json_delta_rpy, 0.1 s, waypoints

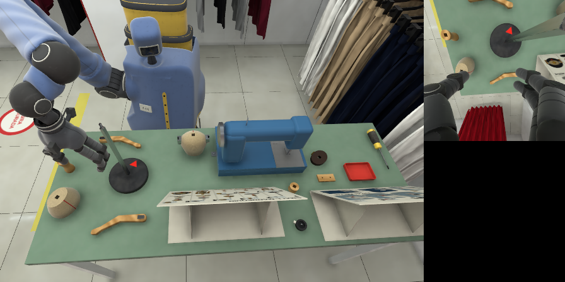R 636 -70 259, 0 0 -100, 0 100 0, 96, tips 0 -65 177, 15 54 178, -15 54 178. Base. Camera 969 331 904, -57 -2 -82, -8 100 3

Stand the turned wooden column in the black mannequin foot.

{"arm": {"position": {"x": -36.1, "y": -66.3, "z": -35.1}, "rotation": {"roll": -0.1, "pitch": 0.2, "yaw": 0.0}, "grip": 0.43, "thumb": {"thumb_x": 0.0, "thumb_y": 15.4, "thumb_z": 0.0}, "index": {"index_x": 0.0, "index_y": -17.0, "index_z": 0.0}, "middle": {"middle_x": 0.0, "middle_y": -17.0, "middle_z": 0.0}}}
